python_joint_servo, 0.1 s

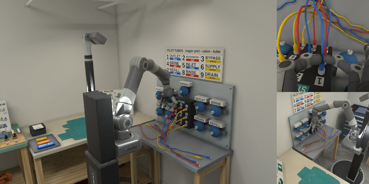R joints -8 22 13 94 -38 72 -83, 621 126 246, 13 -15 -98, 0 99 -15, 2, tips 0 -14 157, 30 110 168, 0 11 160, -30 109 169. Torso joints 721. Base. Camera -611 -1155 810, 56 80 -23, 81 -58 -4
arm.servo_j([-0.131, 0.383, 0.226, 1.643, -0.657, 1.258, -1.450])
arm.gripper.move(0.002)
arm.move_thumb(0.000, -0.014, 0.157)
arm.move_index(0.030, 0.110, 0.168)
arm.move_middle(0.000, 0.011, 0.160)
arm.move_ring(-0.030, 0.109, 0.169)
torso.move(0.721)
base.move(0.000, 0.000, 0.000)

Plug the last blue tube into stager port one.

arm.servo_j([-0.132, 0.383, 0.227, 1.642, -0.657, 1.262, -1.452])
arm.gripper.move(0.018)
arm.move_thumb(0.000, -0.022, 0.158)
arm.move_index(0.030, 0.124, 0.157)
arm.move_middle(0.000, 0.021, 0.160)
arm.move_ring(-0.030, 0.124, 0.158)
